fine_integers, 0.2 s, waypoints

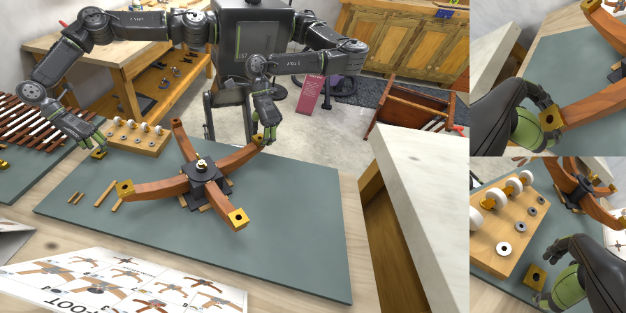R 250 -630 816, 0 1 -100, 50 87 1, 54, tips 15 12 124, 24 81 126, 6 81 126, -10 40 65, -21 39 59. L 419 -76 904, -1 -3 -100, -97 -26 2, 35, tips 15 -21 124, 24 -71 125, 7 -71 125, -10 -43 56, -22 -42 51. Base. Camera 922 -345 1385, -65 24 -72, 28 96 7
25041,-62974,81598,-8091,-30334,-133,5394,1482,1215,12431,2376,8122,12563,637,8096,12556,-950,3989,6543,-2119,3897,5943,41897,-7606,90394,24692,-18963,182,3497,1518,-2096,12435,2353,-7085,12527,680,-7101,12497,-1044,-4300,5574,-2194,-4170,5079,0,0,0

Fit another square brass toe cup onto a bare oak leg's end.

24909,-62841,79847,-8093,-30336,-130,5227,1483,1457,12431,2375,7881,12564,636,7855,12558,-951,3981,6481,-2103,3910,5859,41909,-7635,90218,24686,-18962,248,2143,1574,-2293,12436,2360,-7035,12526,674,-7051,12497,-1068,-4333,5554,-2152,-4166,5075,10,-29,-4
